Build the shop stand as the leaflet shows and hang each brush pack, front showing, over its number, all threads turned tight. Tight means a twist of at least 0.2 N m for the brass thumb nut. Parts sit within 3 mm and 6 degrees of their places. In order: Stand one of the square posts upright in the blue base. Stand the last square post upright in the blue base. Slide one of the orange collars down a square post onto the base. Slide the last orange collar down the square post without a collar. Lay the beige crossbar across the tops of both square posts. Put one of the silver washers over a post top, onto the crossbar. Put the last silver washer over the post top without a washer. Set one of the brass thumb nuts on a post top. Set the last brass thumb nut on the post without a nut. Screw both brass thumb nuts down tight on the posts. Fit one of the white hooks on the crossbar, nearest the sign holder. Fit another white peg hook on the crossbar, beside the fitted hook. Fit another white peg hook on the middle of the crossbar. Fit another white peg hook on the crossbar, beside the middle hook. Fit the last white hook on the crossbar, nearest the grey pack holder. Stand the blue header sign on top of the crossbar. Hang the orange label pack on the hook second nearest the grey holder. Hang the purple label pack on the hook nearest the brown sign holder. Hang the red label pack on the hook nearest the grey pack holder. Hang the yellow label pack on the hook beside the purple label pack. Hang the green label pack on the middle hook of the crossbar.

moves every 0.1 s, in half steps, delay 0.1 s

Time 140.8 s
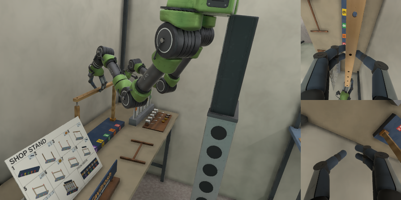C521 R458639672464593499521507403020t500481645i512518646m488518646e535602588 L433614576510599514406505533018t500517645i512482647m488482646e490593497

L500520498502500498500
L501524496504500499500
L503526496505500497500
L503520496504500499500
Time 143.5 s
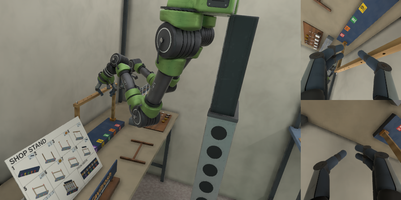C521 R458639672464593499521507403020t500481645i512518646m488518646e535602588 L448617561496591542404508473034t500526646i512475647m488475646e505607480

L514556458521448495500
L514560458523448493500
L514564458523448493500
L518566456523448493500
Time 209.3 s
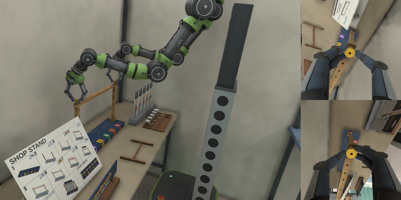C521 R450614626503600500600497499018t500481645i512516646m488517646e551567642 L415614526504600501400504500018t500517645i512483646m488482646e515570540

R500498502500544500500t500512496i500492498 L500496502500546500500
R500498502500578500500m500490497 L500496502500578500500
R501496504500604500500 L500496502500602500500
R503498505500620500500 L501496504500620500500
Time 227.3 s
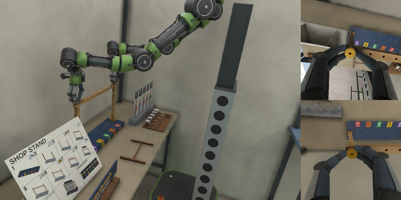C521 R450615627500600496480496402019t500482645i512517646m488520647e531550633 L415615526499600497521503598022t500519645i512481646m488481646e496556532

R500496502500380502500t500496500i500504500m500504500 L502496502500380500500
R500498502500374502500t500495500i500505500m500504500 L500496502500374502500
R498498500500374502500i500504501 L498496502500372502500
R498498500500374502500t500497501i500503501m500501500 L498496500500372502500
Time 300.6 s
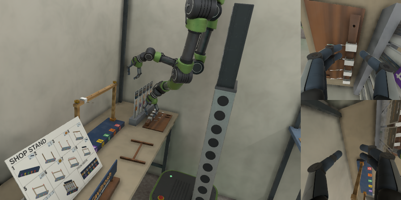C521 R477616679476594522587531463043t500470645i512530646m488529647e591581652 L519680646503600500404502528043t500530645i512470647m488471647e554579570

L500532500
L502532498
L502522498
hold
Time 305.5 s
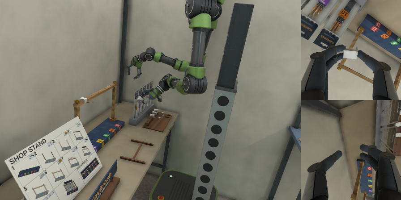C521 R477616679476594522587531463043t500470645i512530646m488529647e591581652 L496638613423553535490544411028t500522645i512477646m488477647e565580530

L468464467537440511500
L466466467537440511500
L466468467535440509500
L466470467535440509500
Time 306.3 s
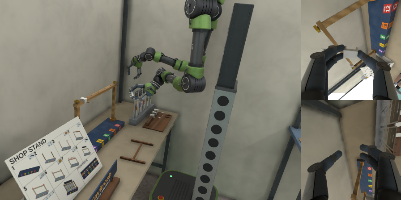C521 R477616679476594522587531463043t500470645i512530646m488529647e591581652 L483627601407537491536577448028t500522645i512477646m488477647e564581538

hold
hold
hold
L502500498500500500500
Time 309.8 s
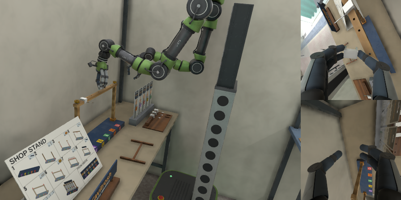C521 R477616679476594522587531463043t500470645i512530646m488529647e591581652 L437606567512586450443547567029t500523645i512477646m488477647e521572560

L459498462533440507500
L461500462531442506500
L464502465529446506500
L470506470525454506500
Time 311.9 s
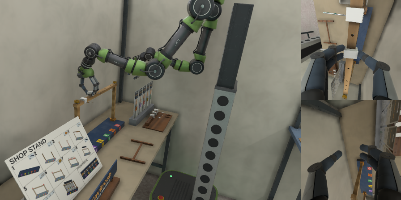C521 R477616679476594522587531463043t500470645i512530646m488529647e591581652 L425614558523597496408523531029t500523645i512477646m488477647e514570550

L513502496509500525500
L515502496512500532500
L510506497508500527500
L506510499506500517500
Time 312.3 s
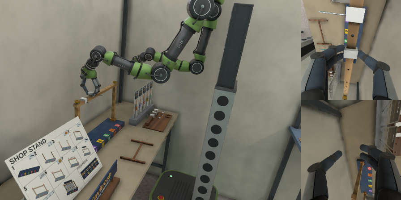C521 R477616679476594522587531463043t500470645i512530646m488529647e591581652 L426615557509600501405508531029t500523645i512477646m488477647e522574549

L502514500
L500514502502500502500
L500510502
hold
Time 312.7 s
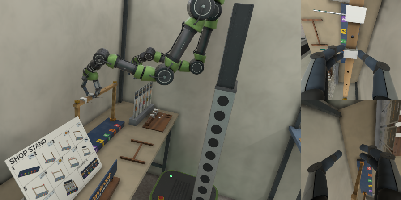C521 R477616679476594522587531463043t500470645i512530646m488529647e591581652 L426617557504600502405503532029t500523645i512477646m488477647e526575549

hold
hold
hold
L502500500
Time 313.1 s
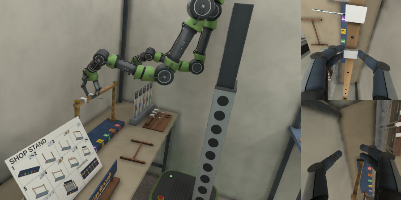C521 R477616679476594522587532463043t500470645i512530646m488529647e591581652 L426618557504600503405503532029t500523645i512477646m488477647e526576549

L504500501
hold
hold
hold
R519500491498500498500 Lt500494498i500504499m500506498
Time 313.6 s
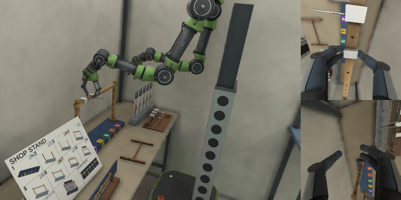C521 R477616679476594522587531463043t500470645i512530646m488529647e591581652 L426618557504600503405503532028t500523645i512477646m488477647e526576549

R539504479497500494500 Lt500498500i500501500m500502500
R566508463495498489500 Lt500501500i500499500m500499500
R585510453496498485500 L502496500t500502500i500498500m500498500
R605514442495496481500 L504478501t500503500i500497500m500497500
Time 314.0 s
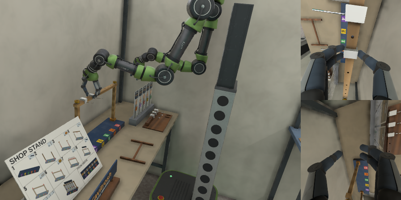C521 R484617675479596521589527463043t500470645i512530646m488529647e595581651 L426618557504600503405503532031t500524646i512476646m488476647e526576549

R616520435493496479500 L504460499t500498500i500501500m500502500
R620530434493496477500 L511446493501498496500t500494498i500504499m500505499
R620540436491496475500 L524448485503498490500t500490498i500507499m500508499
R609554444491498475500 L545458470505496480500t500497500i500502500m500503500
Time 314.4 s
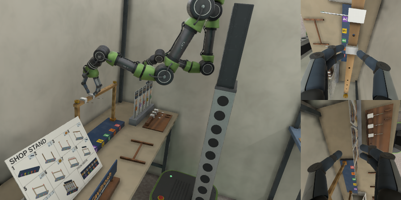C521 R503621664490598517592515464043t500470645i512530646m488529647e609581651 L427612557505600503405504531027t500521645i512477646m488478646e526575549

R593570452489498474500 L567474457508496473500t500502501i500499501m500499500
R576592464489498476500 L584490445509496463500t500499500i500501500m500502500
R560612476489496478500 L597504439510496459500t500501501i500502501m500501501
R544628490488496484500 L601516439510498457500t500498500i500501500m500502500
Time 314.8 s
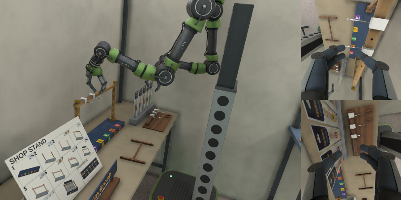C521 R519634656505599512594500465043t500470645i512530646m488529647e618580653 L439608550521597508406518530023t500519645i512479646m488480646e526575546

R530636504487496490500 L605526442510500457500t500495499i500504499m500504499
R518640517486496500500 L604536446510502457500t500501500i500501500m500501500
R509636525487496508500 L604542448510504457500m500499500
R503622525488496512500 L604550452512504457500
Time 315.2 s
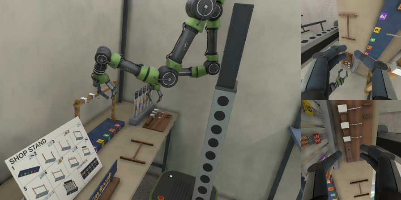C521 R523658656510599504594492468043t500470645i512530646m488529647e619580652 L457612540545589513413539531018t500517645i512481646m488483646e529576543

R499606522490496513500 L603554454512504459500
R500584514 L601560457511502463500
R501564508 L597566459509500467500
R501536504 L592576462508498473500
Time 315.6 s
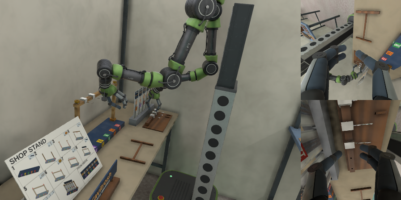C521 R523676659504600499595496470043t500470645i512530646m488529647e615580650 L474622532564575518425556536022t500520645i512481647m488481646e534578540

R502516500500500502500 L586584465507496477500
L579586471504494482500
L572582474502494486500
L559570480501494492500
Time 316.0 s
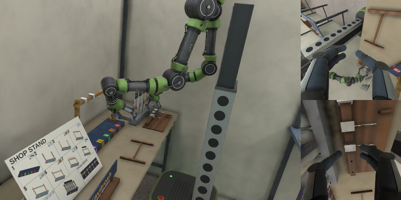C521 R523679660503600499595496470043t500470645i512530646m488529647e614581650 L489636526573564523432564536022t500520645i512481647m488481646e539579540

L546554486501496494500
L529532492
hold
hold
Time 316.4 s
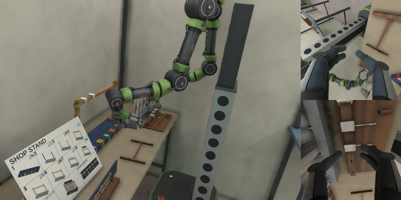C521 R523679659503600499595497470043t500470645i512530646m488529647e614581650 L496645524575561525434566535022t500520645i512481647m488481646e542580540

hold
hold
R502512502
R500524502502500500500
R500532502
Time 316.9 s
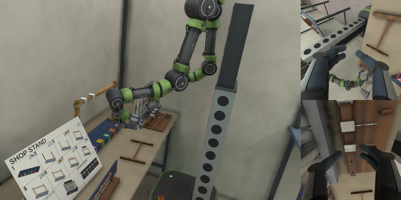C521 R523680660503600499595497470043t500470645i512530646m488529647e613581650 L496645523575561525434566535022t500520645i512481647m488481646e542580540

R500534500
R502532500
R504530501
R502520500
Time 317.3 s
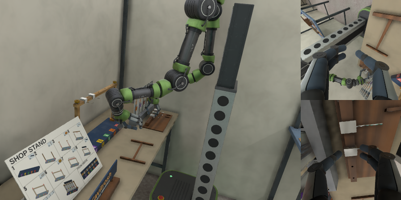C521 R523686660503600500595497470043t500470645i512530646m488529647e610581650 L496645524575561525434566535022t500520645i512481647m488481646e542580540

hold
hold
Rt500503500i500496500m500496500
R502500500t500510500i500490500m500495500
Rm500495500
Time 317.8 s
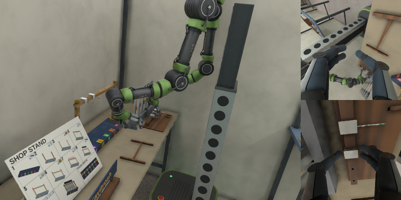C521 R523688660503600500595497470042t500470645i512529646m488529647e608581650 L496645524575561525434566535022t500520645i512481647m488481646e542580540

Rt500504500i500496500m500495500
Rt500499500i500501500m500495500
Rt500501500i500499500m500499500
Rt500505499i500496499m500498499
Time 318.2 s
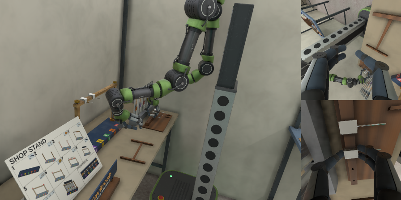C521 R523688660503600500595497470031t500476645i512524647m488524647e608581650 L496645524575561525434566535022t500520645i512481647m488481646e542580540

Rt500509498i500493499m500496499
R502498500t500510497i500493498m500494498
R502484500i500493498
R502468500i500492498m500494498
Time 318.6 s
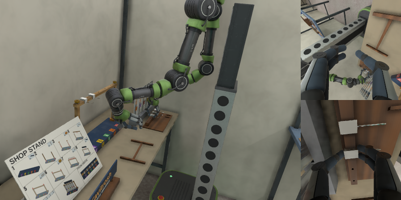C521 R523688660503600500595497470028t500478645i512523647m488523647e608581650 L496645524575561525434566535022t500520645i512481647m488481646e542580540

R502456500
R502456500
R502468500
hold
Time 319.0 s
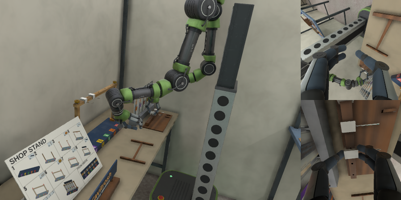C521 R523681660503600500595497470028t500478645i512523647m488523646e612581650 L496645524575561525434566535022t500520645i512481647m488481646e542580540

hold
hold
hold
hold
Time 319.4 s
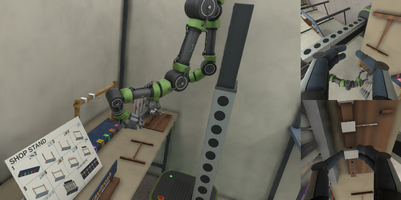C521 R523680660503600500595497470028t500478645i512523647m488523646e613581650 L496645524575561525434566535022t500520645i512481647m488481646e542580540

R502488486501496496500
R502478472503490492500
R501462452506482489500
R500452439508476485500
R501448434508472483500
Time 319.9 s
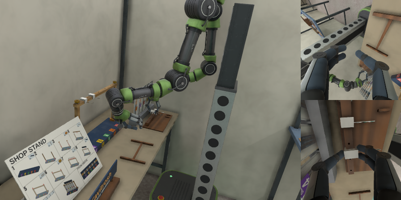C521 R523677656507600502596494474028t500478645i512523647m488523646e613581651 L496645524575561525434566535022t500520645i512481647m488481646e542580540

R503448434510472483500
R504454442508476487500
R504462454508482489500
R504476474
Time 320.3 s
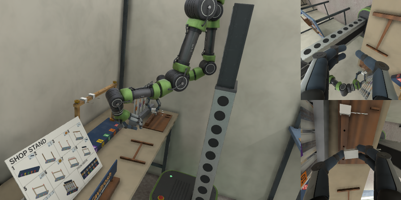C521 R523668645515598509598486489028t500478645i512523647m488523646e612581653 L496645524575561525434566535022t500520645i512481647m488481646e542580540

hold
hold
R502500500
hold
hold
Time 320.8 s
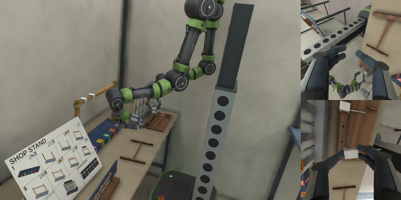C521 R523665641518598512598483493028t500478645i512523647m488523646e611581654 L496645524575561525434566535022t500520645i512481647m488481646e542580540

hold
B500501500
B500508500
B500521500
B499535500
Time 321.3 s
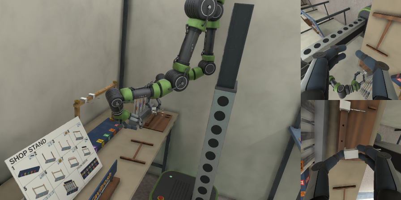C521 R523665640517598511598483493028t500478645i512523647m488523646e610581653 L496644522575561525434566535022t500520645i512481647m488481646e542580539

B499546500
B499551500
B499551500
B499545500
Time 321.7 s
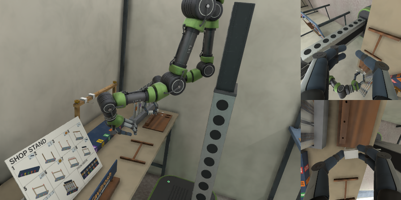C521 R516665621518598512598483493028t500478645i512523647m488523646e604581636 L489645503575561525434566535022t500520645i512481647m488481646e536580522

B499534500
B500519500
hold
hold
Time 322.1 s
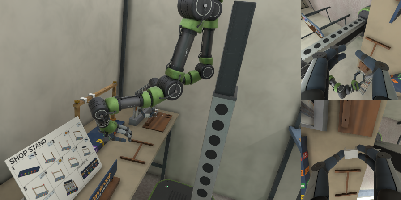C521 R511665609518598512598483493028t500478645i512523647m488523646e599581622 L484645491575561525434566535022t500520645i512481647m488481646e531580508

hold
hold
hold
hold
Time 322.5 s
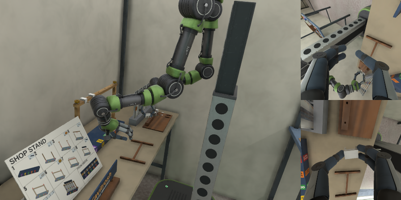C521 R512666611518598512598483493028t500478645i512523647m488523646e599581623 L485644493575561525434566535022t500520645i512481647m488481646e531580509

hold
hold
hold
hold
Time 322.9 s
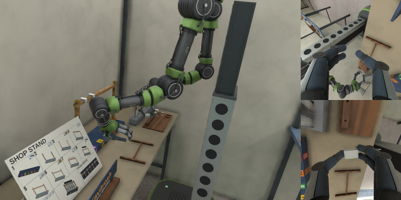C521 R512665610518598512598483493028t500478645i512523647m488523646e599581622 L485645492575561525434566535022t500520645i512481647m488481646e531580508

hold
hold
R487486492500502500500
R470472484
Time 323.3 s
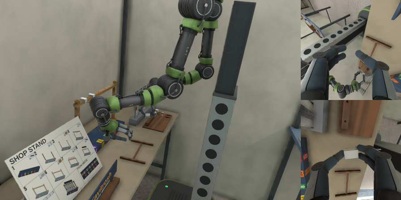C521 R512665610518598512598483493028t500478645i512523647m488523646e599581622 L485645492575561525434566535022t500520645i512481647m488481646e531580508

R447452475498506498500
R432438466499508496500
R417424460499510496500
R408412453499510496500
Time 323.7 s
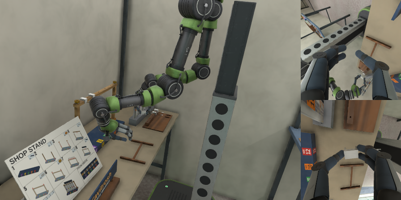C521 R502657606519598511598482490028t500478645i512523647m488523646e592582621 L485645492575561525434566535022t500520645i512481647m488481646e531580508

R402406450499510496500
R400404448496510497500
R402402450496510497500
R402402450496512497500
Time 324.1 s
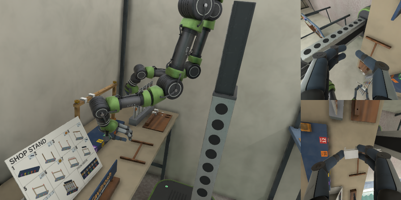C521 R485642597522597508597479484028t500478645i512523647m488523646e575581616 L485645492575561525434566535022t500520645i512481647m488481646e531580508

R402400452499512496500
R404400452499512496500
R402400452496510497500
R401402454496510497500
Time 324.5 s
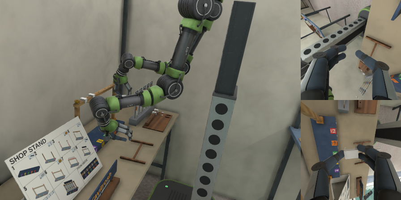C521 R468625589525597505595477478028t500478645i512523647m488523646e556575609 L485645492575561525434566535022t500520645i512481647m488481646e531580509

R395410455496512497500
R389420458496512497500
R386438464494512499500
R391458471494510501500
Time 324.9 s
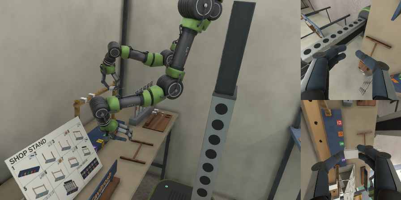C521 R450611580527596502593475472028t500478645i512523647m488523646e536564602 L485645492575561525434566535022t500520645i512481647m488481646e531580509

R408484479494510503500
R427506486494508503500
R454524494
R476532499497502504500
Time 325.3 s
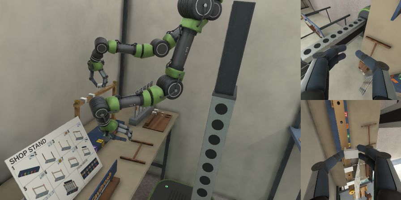C521 R433608576527596497591474468028t500478645i512523647m488523646e519548598 L485645492575561525434566535022t500520645i512481647m488481646e531580509

R494526501
hold
hold
hold
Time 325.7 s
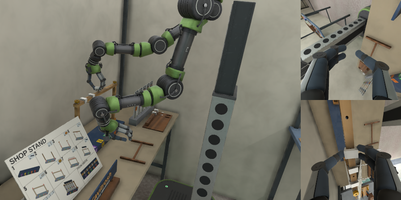C521 R431612576526597496591474468028t500478645i512523647m488523646e516544598 L485645492575561525434566535022t500520645i512481647m488481646e531580509

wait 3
R504498503
R503498505
hold
hold
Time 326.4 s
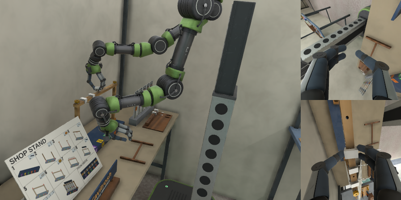C521 R431613576525597496591475468028t500478645i512523647m488523646e516544598 L485645492575561525434566535022t500520645i512481647m488481646e531580509

hold
R504500501
R506502501
R506504501
R504504499
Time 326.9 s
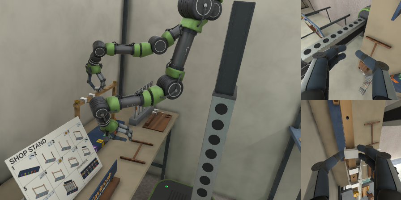C521 R431613576525597496591475468028t500478645i512523647m488523646e516544598 L485645492575561525434566535022t500520645i512481647m488481646e531580509

R504506499t500508498i500491497m500494499
R504504499
R508504499503500506500
R512502500506500515500
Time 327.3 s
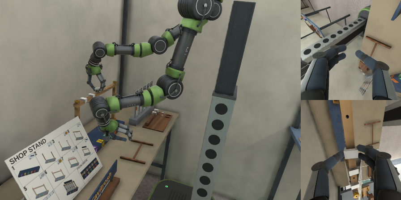C521 R431614576525597496591475468028t500478645i512522646m488523647e516544598 L485645492575561525434566535022t500520645i512481647m488481646e531580509

R516502498509500525500
R516504498510500532500
R512508498508500527500
R508512501506500517500
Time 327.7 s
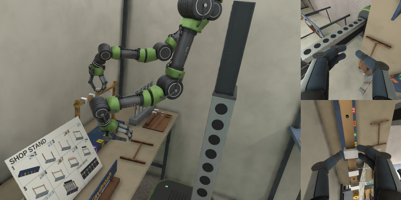C521 R433615576511599501594490467028t500477645i512522646m488523647e524553598 L485645492575561525434566535022t500520645i512481647m488481646e531580509

R502514502
R500514502502500502500
R500510502
hold
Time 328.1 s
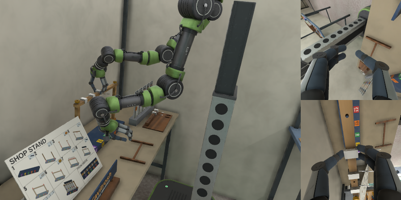C521 R433618576506600503594495467028t500477645i512522646m488523647e528556598 L485645492575561525434566535022t500520645i512481647m488481646e531580509

hold
hold
Rt500504499i500496499m500497499
Rt500501500i500500501m500499500
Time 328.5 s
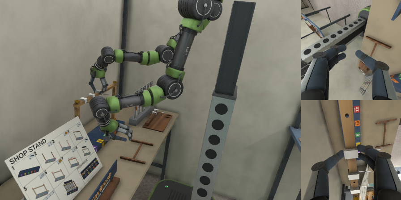C521 R433618576506600503594496467028t500477645i512522646m488523647e528556598 L485645492575561525434566535022t500520645i512481647m488481646e531580509

Rt500498500i500502500m500502500
R504496503t500497500i500503500m500503500
R504478503t500496500i500504499m500504500
R504458503500502500500t500494500i500505500m500505500
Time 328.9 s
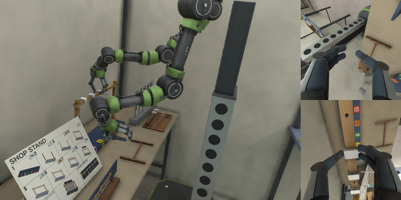C521 R433618576506600503594495467033t500475645i512525647m488525647e528556598 L485645492575561525434566535022t500520645i512481647m488481646e531580509

R507448505496510501500
R515454510494518503500
R524468519487530504500
R529478526485542504500
